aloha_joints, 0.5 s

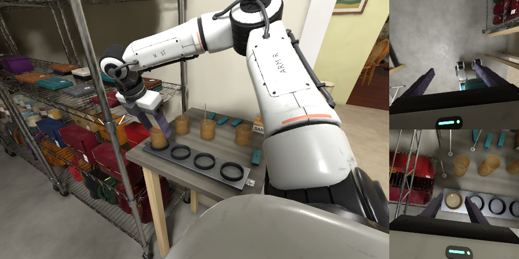R joints -37 134 29 93 -78 85 -62, 470 -464 75, -1 -40 -92, -100 2 0, 70. L joints 160 23 -132 75 149 -106 36, 396 193 329, 0 0 -100, 0 -100 0, 128. Torso joints 215. Base. Head -61 31. Camera 114 -79 387, 42 -75 -52, -87 -49 0
[2.799, 0.408, -2.296, 1.311, 2.597, -1.851, 0.627, 1.00, -0.652, 2.334, 0.511, 1.623, -1.357, 1.478, -1.084, 0.55, 0.215, 0.000, 0.000, 0.000, -1.063, 0.544]

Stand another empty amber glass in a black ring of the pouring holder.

[2.799, 0.408, -2.296, 1.310, 2.597, -1.851, 0.627, 1.00, -0.559, 2.191, 0.534, 1.292, -1.210, 1.615, -1.506, 0.63, 0.215, 0.000, 0.000, 0.000, -1.062, 0.544]
